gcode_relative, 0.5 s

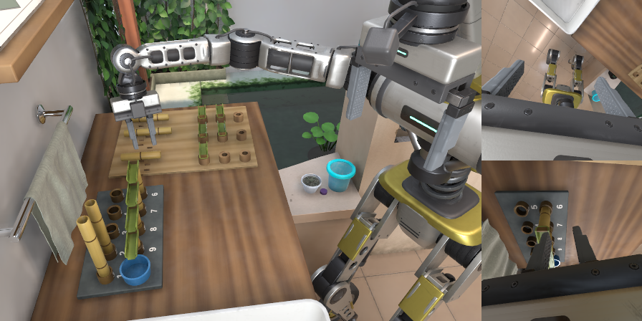R 539 -460 171, 5 24 -97, -98 18 -1, 34. L 389 109 480, 0 0 -100, 0 -100 0, 110. Base. Camera 737 333 748, -40 -66 -64, -85 53 -2

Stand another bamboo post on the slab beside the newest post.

T1 G91 G1 X-43.8 Y-52.3 Z-17.5 A-12.6 B2.0 C16.2 S34.4
